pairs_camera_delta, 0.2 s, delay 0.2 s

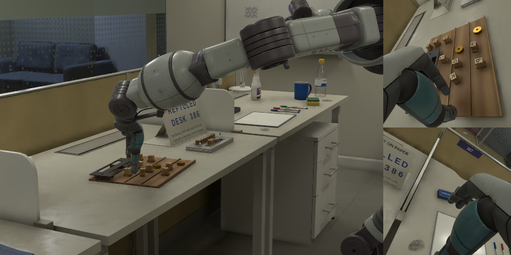R 332 -265 2579, 0 98 20, -81 -12 58, 119, tips 21 -14 152, 30 130 154, 6 130 155. L -174 115 1883, -1 98 20, 7 20 -98, 11, tips 21 -36 153, 23 -81 155, 9 -54 93. Base. Camera 555, 0 -98 -20

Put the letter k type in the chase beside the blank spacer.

R: position x=+0 y=+0 z=+0 index index_x=+0 index_y=+0 index_z=+0 | L: position x=+2 y=-6 z=+10 rotation rx=-0.1 ry=+0.0 rz=+0.0 grip=+2 thumb thumb_x=+0 thumb_y=+2 thumb_z=+0 index index_x=+0 index_y=-1 index_z=+0 middle middle_x=+0 middle_y=+1 middle_z=+0 | base forward=+0 left=+0 turn_left=+0.0
